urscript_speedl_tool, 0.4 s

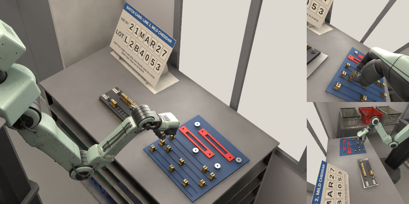R 41 1337 1054, -4 100 5, 83 0 56, 2, tips 20 40 148, 22 68 150, 8 54 75, -13 52 67. Camera 2249, 0 73 68, 100 0 0

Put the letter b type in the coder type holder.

speedl(in_tool([0.241, -0.038, 0.018, 0.02, 0.10, -0.03]), a=5)
rq_move(255)
set_thumb([0.000, 0.000, 0.000])
set_index([0.000, 0.000, 0.000])
set_middle([0.000, 0.000, 0.000])
set_ring([0.000, 0.000, 0.000])
